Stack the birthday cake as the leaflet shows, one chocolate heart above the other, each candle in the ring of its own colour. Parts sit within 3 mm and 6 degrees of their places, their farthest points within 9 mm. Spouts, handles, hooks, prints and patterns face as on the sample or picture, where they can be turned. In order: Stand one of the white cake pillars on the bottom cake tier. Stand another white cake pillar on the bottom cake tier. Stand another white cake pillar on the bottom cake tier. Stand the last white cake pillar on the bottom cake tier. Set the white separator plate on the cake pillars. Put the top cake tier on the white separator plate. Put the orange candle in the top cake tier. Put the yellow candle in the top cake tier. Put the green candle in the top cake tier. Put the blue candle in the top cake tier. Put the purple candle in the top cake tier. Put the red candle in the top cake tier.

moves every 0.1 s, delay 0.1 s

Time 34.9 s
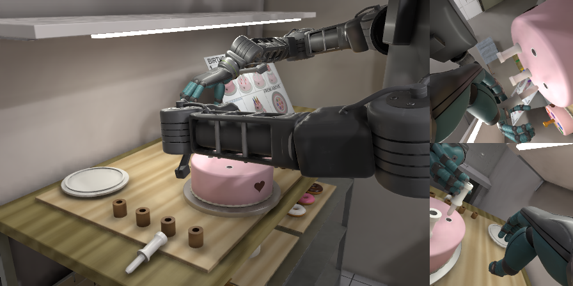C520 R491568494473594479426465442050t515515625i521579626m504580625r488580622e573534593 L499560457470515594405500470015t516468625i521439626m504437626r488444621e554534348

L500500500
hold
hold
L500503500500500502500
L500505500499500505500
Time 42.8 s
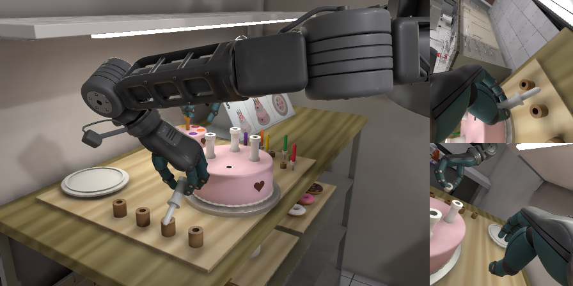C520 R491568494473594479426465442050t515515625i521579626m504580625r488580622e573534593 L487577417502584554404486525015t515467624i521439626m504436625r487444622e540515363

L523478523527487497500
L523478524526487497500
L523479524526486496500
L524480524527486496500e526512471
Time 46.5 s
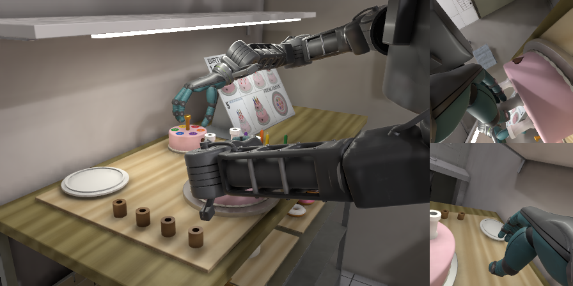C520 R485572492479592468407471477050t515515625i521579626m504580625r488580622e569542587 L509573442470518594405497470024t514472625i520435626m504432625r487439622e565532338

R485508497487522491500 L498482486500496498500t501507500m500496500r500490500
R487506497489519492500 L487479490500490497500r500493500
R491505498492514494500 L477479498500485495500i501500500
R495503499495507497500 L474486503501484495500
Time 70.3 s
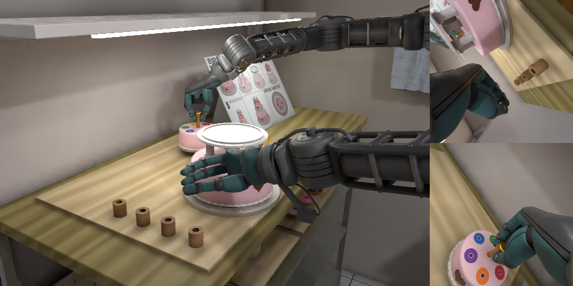C520 R490576522495599515401493513007t516532624i524555626m507552626r490540564e591521565 L490573400404523486508475403000t514458624i522449626m504449625r487449622e593527319

R522474470500506499500
R521470471500506499500
R520469472500506499500
R521467473500506500500
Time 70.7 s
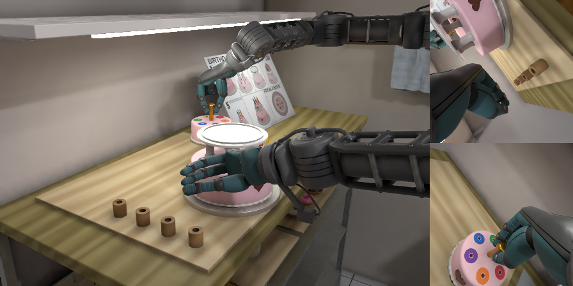C520 R501564508496599515403493523007t516532624i524555626m507552626r490540564e589517563 L490573400404523486508475403000t514458624i522449626m504449625r487449622e593527319

R522467475500506500500
R522466476500506500500e492484491
R520466477500506499500e491482489
R518468475500506499500
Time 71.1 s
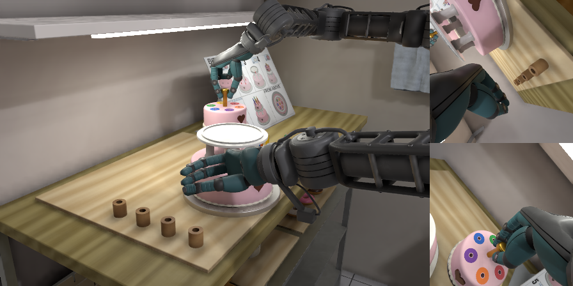C520 R510550498497599515405493531007t516532624i524555626m507552626r490540564e585511559 L490573401404523486508475403000t514458624i522449626m504449625r487449622e593527320

R515472472500505499500
R511478466500505500500
R507484462501505500500
R502491458501505500500e480481462
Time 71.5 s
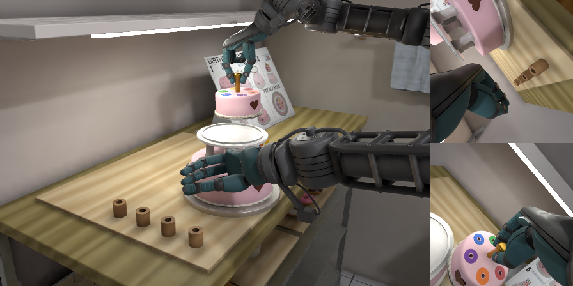C520 R515541485499599516408493538007t516532624i524555626m507552626r490540564e579506549 L490573401404523486508475403000t514458624i522449626m504449625r487449622e593527319

R497496456500505500500e483472459
R493501457500505500500e485474457
R491503459500505500500e488480458
R490504465500504501500e490489462
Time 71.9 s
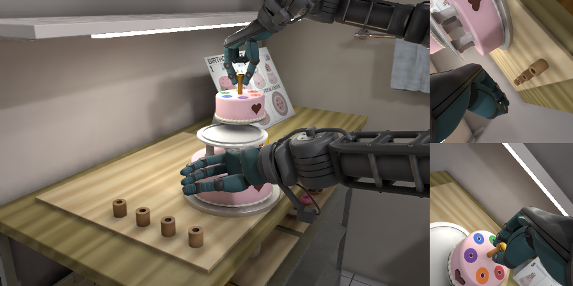C520 R513542466500599516411493545007t516532624i524555626m507552626r490540564e572497532 L490573401404523486508475403000t514458624i522449626m504449625r487449622e593527320

R491504472499503501500e492497469
R493504481499502500500
R495502488500501500500
R497500494
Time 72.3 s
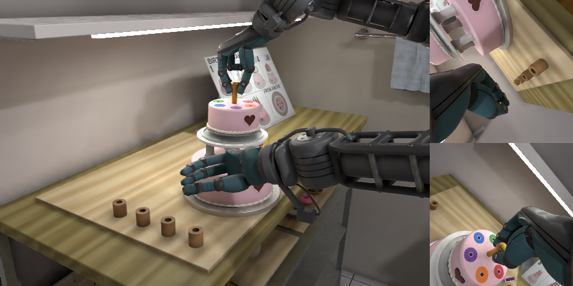C520 R511544458501599516412493548007t516532624i524555626m507552626r490540564e570496522 L490573400404523486508475403000t514458624i522449626m504449625r487449622e593527320

hold
hold
hold
hold
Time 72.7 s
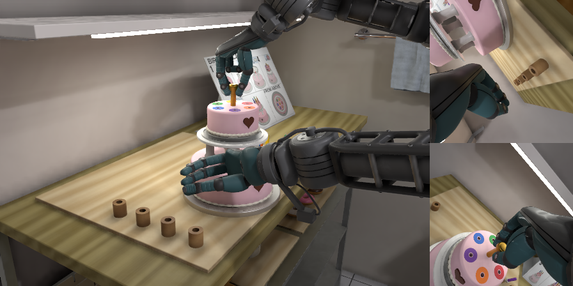C520 R510544457500599516412493548007t516532624i524555626m507552626r490540564e570496521 L490573401404523486508475403000t514458624i522449626m504449625r487449622e593527319

hold
R499498500
hold
hold
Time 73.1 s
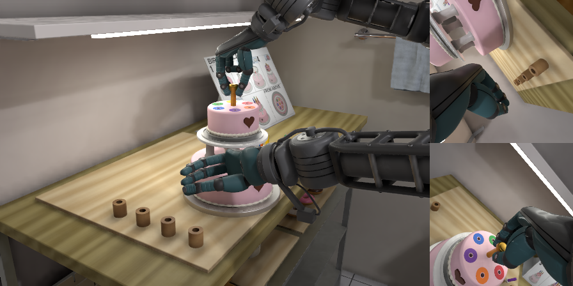C520 R510544457500599516412493548007t516532624i524555626m507552626r490540564e570496521 L490573401404523486508475403000t514458624i522449626m504449625r487449622e593527319

hold
R500499499
R500500499500499500500
R499501499
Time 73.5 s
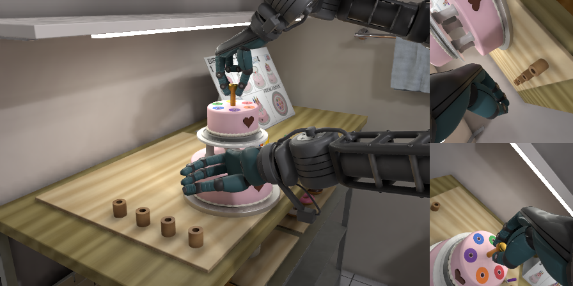C520 R510544457500599516412493547007t516532624i524555626m507552626r490540564e570496521 L490573401404523486508475403000t514458624i522449626m504449625r487449622e593527319

R499502499500499500500
R500503499
R500503500
R499503501
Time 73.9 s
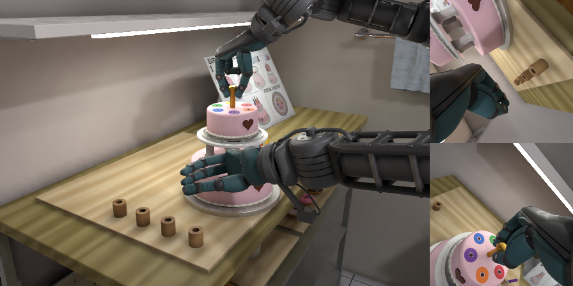C520 R510545456500599516412493546007t516532624i524555626m507552626r490540564e569497521 L490573400404523486508475403000t514458624i522449626m504449625r487449622e593527319

R499502501499500500500
hold
hold
hold
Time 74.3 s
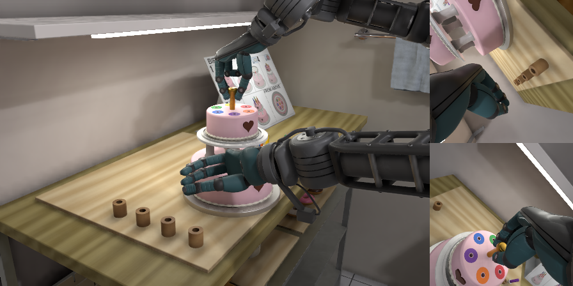C520 R510546457500599515412493546007t515532624i524555626m507552626r490540564e569497522 L490573400404523486508475403000t514458624i522449626m504449625r487449622e593527319

R500502500t499501500i500499500m500499500
Rt500499500i500499500m500499500
R500502500t500498500i500502500m500502500
Rt500496500i500505500m500505500
Rt500490500i500514500m501520501
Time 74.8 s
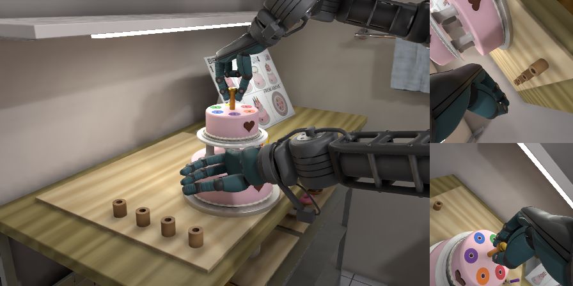C520 R510547457500599515412493546010t515530624i524557626m507554626r490540564e569498522 L490573401404523486508475403000t514458624i522449626m504449625r487449622e593527319

Rt500480500i500519500m500522499r500500501
Rt500486500i499517500
R500499500t500492500i500513500m499512499r500500502
R500494499
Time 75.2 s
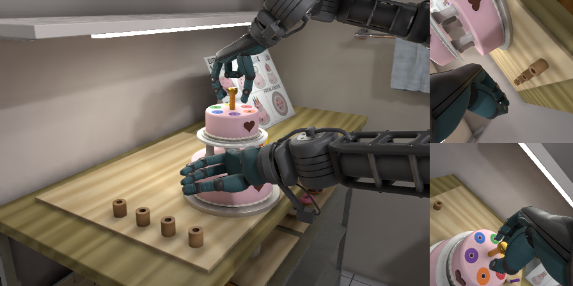C520 R510547457500599515412493546047t515514625i523577626m507576625r490540565e569498522 L490573401404523486508475403000t514458624i522449626m504449625r487449622e593527319

R500489499
R500491499
hold
hold
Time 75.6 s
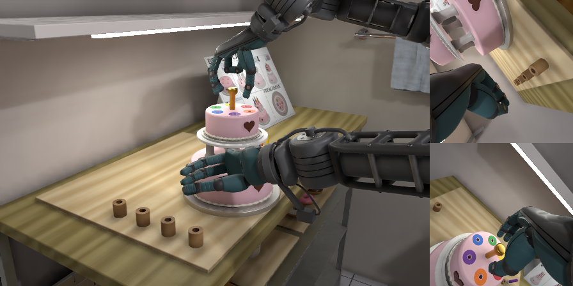C520 R510544456500599515412493546051t515514625i524580626m506579625r490540566e570496521 L490573401404523486508475403000t514458624i522449626m504449625r487449622e593527319

hold
Rt500498500i499504500m500495498
Rt500490501i497512501m499479488 Lt501496499
Rt500481500i495520500m499467468
Rt500478498i494520498m500471460
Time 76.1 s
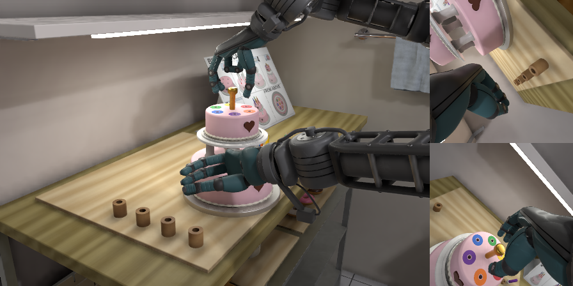C520 R510544456500599515412493546053t515508625i522588627m506566619r490540566e570496521 L490573401404523486508475403000t514458624i522449626m504449625r487449622e593527319

Rt500483498i494514497m501484466
Rm501496479
hold
Rm500500495
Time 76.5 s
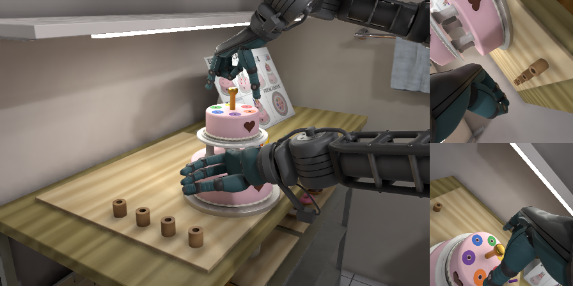C520 R510544456500599515412493546071t515488623i516605624m506544576r490540566e570496521 L490573401404523486508475403000t514458624i522449626m504449625r487449622e593527319

hold
R501499502t500515502i499486502
R503495506501500499500t500518502i499483502
R505494513501499499500t500516501i500485501
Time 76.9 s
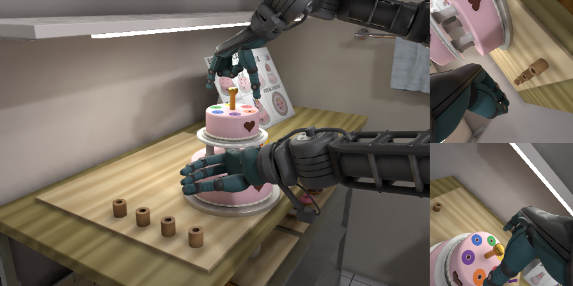C520 R510543457501599515412493546055t515499625i515594626m506544575r490540566e570496522 L490573400404523486508475403000t514458624i522449626m504449625r487449622e593527319

R509498523502499498500t500511500i500489500
R513507534503499497500t500512500i500489500
R516519541504499497500t500514500i500489500
R517529544504498496500t500512500i500489500
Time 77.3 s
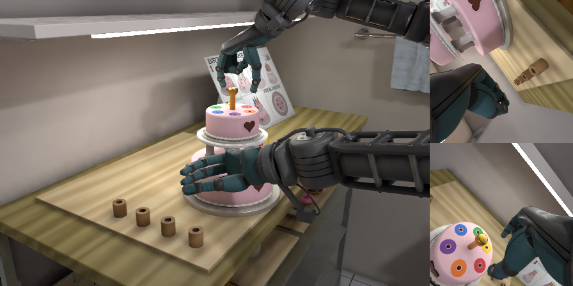C520 R516547472503598520410494544030t515516625i515579626m506544575r490540566e573496534 L490573401404523486508475403000t514458624i522449626m504449625r487449622e593527319

R518534545504498496500t500501500i500498500m500500499r500500499
R518534545503499496500t500499500i500497500r501500500
R518535544503499496500i500498500
R518536544504499496500t500502499i500496499m500500499r500500499
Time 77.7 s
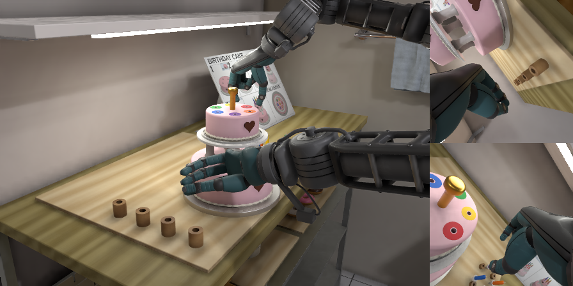C520 R523559489508597524409497542027t515517625i515575626m506543574r491540566e580502550 L490573401404523486508475403000t514458624i522449626m504449625r487449622e593527319

R518536544504498496500t500501500i500498500m500500501r499500500
R517535543504498497500t500503500i500497500m500500499r499500499
R517534540503499497500t500501500i500499500m500500501r500500501
R515528534503499497500t500503500i500498500m500500499r500500499
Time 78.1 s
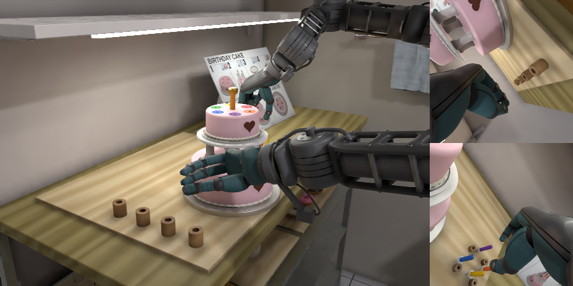C520 R531576509512595530408499540023t515520624i515572625m506543573r490540566e589507562 L490573401404523486508475403000t514458624i522449626m504449625r487449622e593527319

R511521524i500499500m500500501r500500501
R506513514501500499500i499500500
R502506506501500499500i499500500 Li500502499
Ri500501500
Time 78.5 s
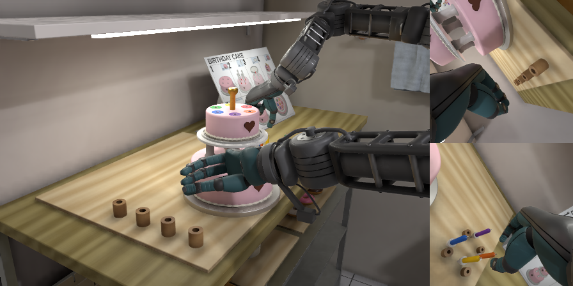C520 R534580514513594532408500539021t515521624i515572625m506543574r490540566e593510567 L490573401404523486508475403000t514458624i522449626m504449625r487449622e593527319

Ri501500500
hold
R500502501t500505500i500495500
R501508502 Li499503499
R502514504t500505500i500495500
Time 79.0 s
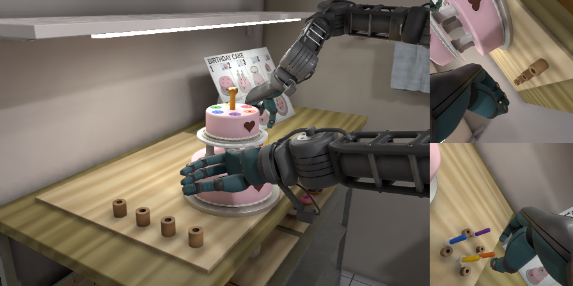C520 R533581514514594532408500539018t515523624i515571626m506543574r490540566e593510567 L490573400404523486508475403000t515458624i522448626m504449625r487449622e593527319

R502517504t500505500i500494500
R502517505499500500500t500504500i500494500
R501514504t500504500i500494500
R501509503t499504500i500494500
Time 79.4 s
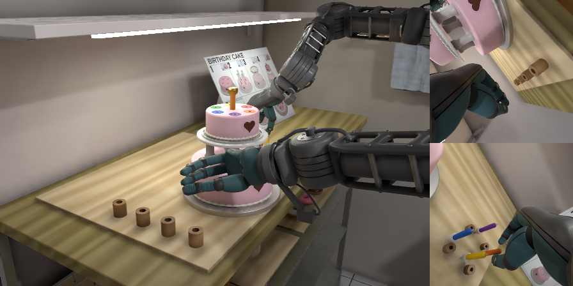C520 R534588516514594531408500539009t515529624i516563626m506543574r490540566e594513568 L490573401404523486508475403000t515458624i521448626m504449625r487449622e593527319

R501504501t499504500i500494500
Rt500505500i501494500
Rt500505500i501494500
Rt500505500i501494500
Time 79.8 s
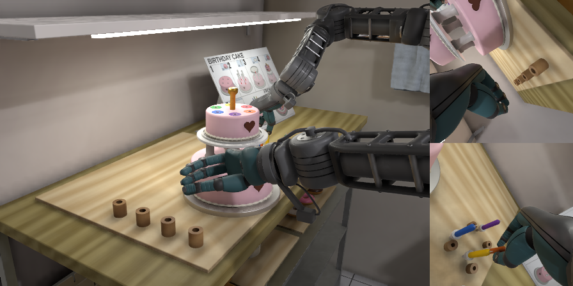C520 R535589517514594531408500539001t515534625i516557626m506543574r490540566e594513568 L490573401404523486508475403000t515458624i521448626m504449625r487449622e593527319

Rt500502499i500496499
Rt501506498i501493497m500500499r500500498
Rt502511496i502489495m500500497r500500497
Rt502514495
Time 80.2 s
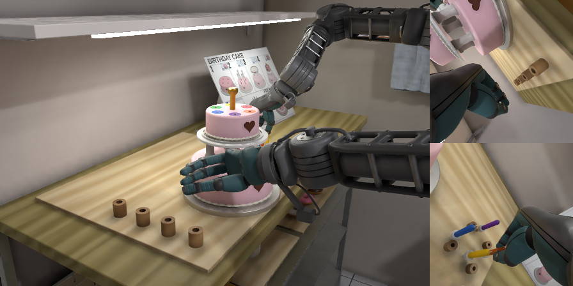C520 R535589517513594531408500539000t515533625i516553626m506543574r490540565e594513568 L490573401404523486508475403000t515458624i521448626m504449625r487449622e593527319

Rt502518495i502489495m500500497r500500497
Rt502515496i502487496m500500497r500500497
R500497500i502485495m500500497
R500493499t501512497m500500497r500500497
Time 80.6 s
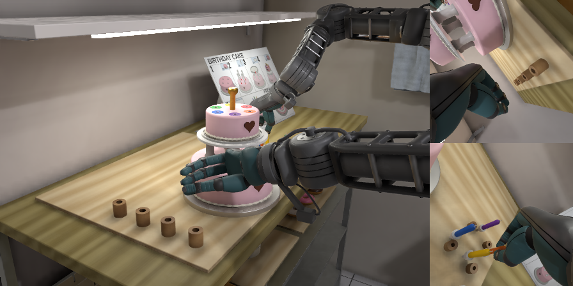C520 R535589517514594531408500539000t515537624i516556627m506543570r490540562e594513568 L490573401404523486508475403000t515458624i521448626m504449625r487449622e593527319

R499483498500499500500
R499473495500498500500t502513496m500500497r500501497
R498463490500496500500
R496456484500494500500
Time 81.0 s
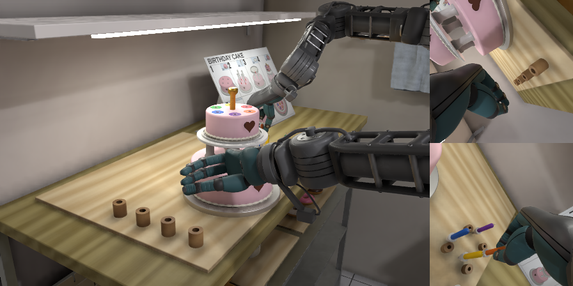C520 R534581515513594532407500537000t515535625i516555626m506544566r490541558e594509568 L490573401404523486508475403000t515458624i521448626m504449625r487449622e593527319

R494454475500491500500m500501497r500501498
R493456467500488500500
R492460461501485500500
R490463457500483500500m500501499r500502499
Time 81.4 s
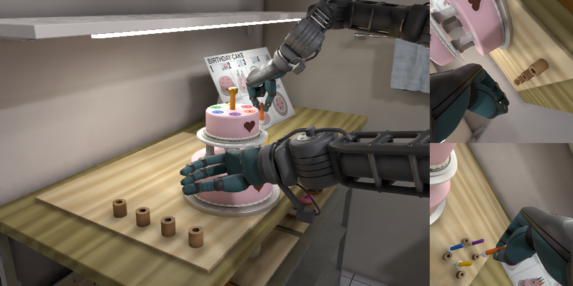C520 R531560502507594534402500520000t515535625i516555626m506545563r490542556e590502563 L490573401404523486508475403000t515458624i521448626m504449625r487449622e593527319

R490465455500482500500
R490465455500482500500e486480477
R490465455500482500500
R490465454500482500500
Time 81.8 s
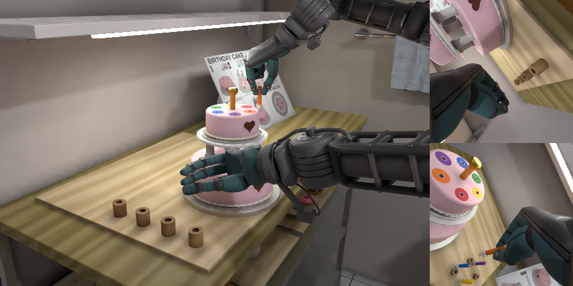C520 R527547486499594535400500498000t515535625i516555626m506545563r490544555e584494554 L490573401404523486508475403000t515458624i521448626m504449625r487449622e593527320

R490470453500482500500
R489474451499481500500
R489483453499481500500 Lt500497499
R490492456500483500500
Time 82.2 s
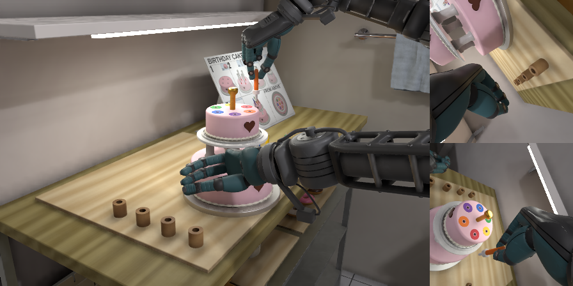C520 R522535466490594533404500471000t515535625i516555626m506545563r490544555e579490543 L490573400404523486508475403000t514458624i521448626m504449625r487449622e593527320

R492499466500487500500
R494502477500490501500
R497502489
R499501496499498500500
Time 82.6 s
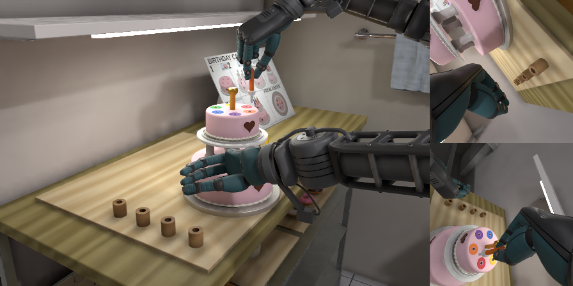C520 R519535453484594531411500455000t515535625i516555626m506545563r490544555e576490536 L490573400404523486508475403000t514458624i521448626m504449625r487449622e593527320

hold
hold
R500503499499500502500
R501507497498500504500
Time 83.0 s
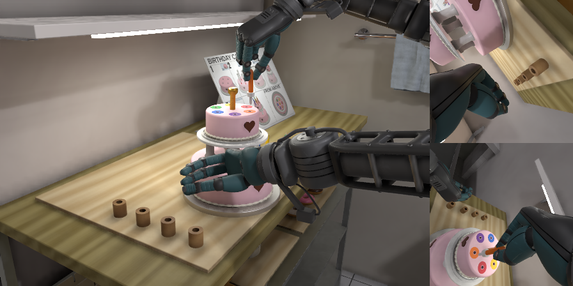C520 R519535452484594530411500454000t515535625i516555626m506545563r490544555e576491537 L490573401404523486508475403000t514458624i521448626m504449625r487449622e593527319

R501509497
R500510499499500501500
R499508500
R500506501
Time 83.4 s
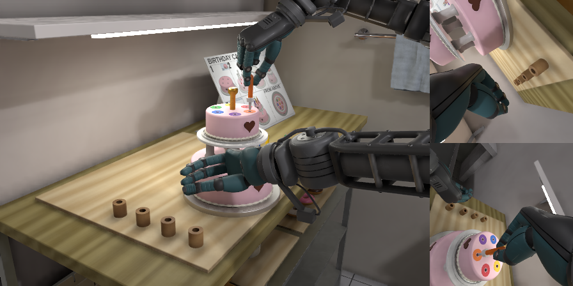C520 R519539451481594528411496454000t515535625i516555626m506545563r490544555e575493537 L490573400404523486508475403000t514458624i521448626m504449625r487449622e593527319

R501503500
R500502500
hold
hold
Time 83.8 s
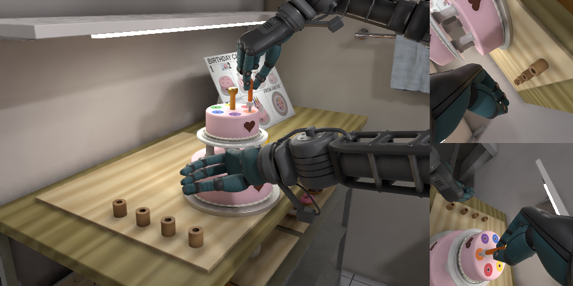C520 R519540451481594528411496454000t515535625i516555626m506545563r490544555e575493537 L490573400404523486508475403000t514458624i521448626m504449625r487449622e593527319

R500504500
R500508500
R500510500
R500509500
